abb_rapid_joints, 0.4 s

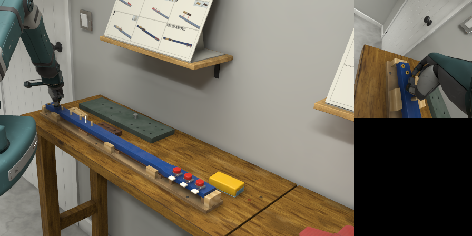R joints -89 53 88 -4 -8, 65 681 920, 8 11 -99, -8 99 11, 1, tips 18 34 106, 19 56 108, 7 44 67. Torso joints 709. Base. Camera 486 -856 1547, 3 92 -39, 100 -1 5
MoveAbsJ [-88.7,52.8,88.1,-4.4,-7.6], vmax, fine, tool0;
g_MoveTo 0.7;
Set_thumb [17.8,34.4,106.0];
Set_index [18.5,56.5,107.8];
Set_middle [6.8,43.6,66.5];
Set_torso [709.1];
Set_base [0.0,0.0,0.0];

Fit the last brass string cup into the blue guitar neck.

MoveAbsJ [-88.6,53.1,87.9,-4.4,-7.7], vmax, fine, tool0;
g_MoveTo 0.0;
Set_thumb [18.0,36.6,104.9];
Set_index [19.2,54.0,106.7];
Set_middle [6.7,44.5,65.9];
Set_base [0.1,0.0,0.0];
